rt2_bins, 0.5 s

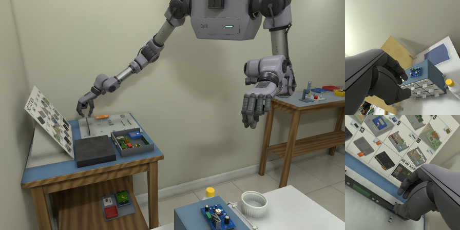R 346 -680 73, 6 -4 -100, 86 -51 8, 19, tips 15 30 124, 22 64 125, 5 64 125, -11 40 66, -27 38 60. L 437 315 292, 35 14 -93, -94 10 -33, 18, tips 15 -30 124, 22 -64 126, 5 -63 125, -11 -40 66, -27 -38 60. Base. Camera 1126 532 566, -75 -56 -34, -60 80 1

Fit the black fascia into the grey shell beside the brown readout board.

0 130 131 101 129 129 128 228 128 132 128 128 125 128 128 125 128 128 128 128 128 128 128 128 128 128 128 128 128 206 128 128 128 128 128 128 128 128 128 128 128 128 128 128 128 128 128 128
